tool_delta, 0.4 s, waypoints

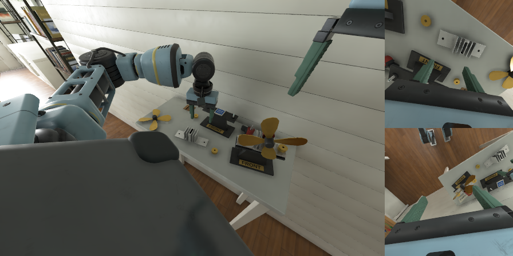R 203 99 143, 0 100 0, -60 0 80, 110. L 39 357 419, 2 100 0, -94 2 33, 70. Base. Head 53 45. Camera 1260, 0 71 71, 100 0 0

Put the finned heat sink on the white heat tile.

R500500500500500500500 L541533534499500509500
